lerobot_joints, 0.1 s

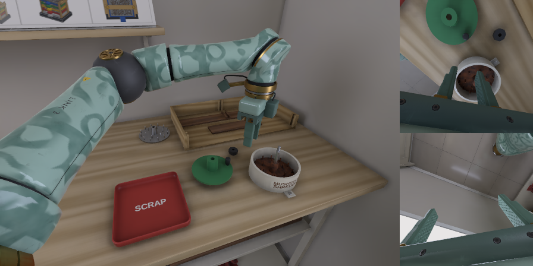R joints 124 15 64 107 18 127 6, 207 -580 1108, 0 0 -100, 0 100 0, 110. L joints 118 30 -97 76 -115 116 99, 592 192 1015, 0 0 -100, 100 4 0, 33. Torso joints 243. Base. Head 37 33. Camera 179 53 1298, 67 50 -54, 60 -80 0
{"right_j1.pos": 124.5, "right_j2.pos": 14.6, "right_j3.pos": 64.0, "right_j4.pos": 106.6, "right_j5.pos": 18.2, "right_j6.pos": 126.6, "right_j7.pos": 6.2, "right_grip.pos": 100, "left_j1.pos": 118.0, "left_j2.pos": 30.4, "left_j3.pos": -97.4, "left_j4.pos": 75.6, "left_j5.pos": -115.2, "left_j6.pos": 115.6, "left_j7.pos": 98.5, "left_grip.pos": 30, "t1.pos": 243.4, "forward.pos": 0.0, "left.pos": 0.0, "turn_left.pos": 0.0, "pan.pos": 36.6, "tilt.pos": 32.8}

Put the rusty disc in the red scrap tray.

{"right_j1.pos": 124.5, "right_j2.pos": 14.6, "right_j3.pos": 64.0, "right_j4.pos": 106.6, "right_j5.pos": 18.2, "right_j6.pos": 126.6, "right_j7.pos": 6.2, "right_grip.pos": 100, "left_j1.pos": 117.7, "left_j2.pos": 21.0, "left_j3.pos": -97.7, "left_j4.pos": 63.5, "left_j5.pos": -114.7, "left_j6.pos": 116.0, "left_j7.pos": 95.7, "left_grip.pos": 30, "t1.pos": 243.4, "forward.pos": 0.0, "left.pos": 0.0, "turn_left.pos": 0.0, "pan.pos": 36.6, "tilt.pos": 32.8}
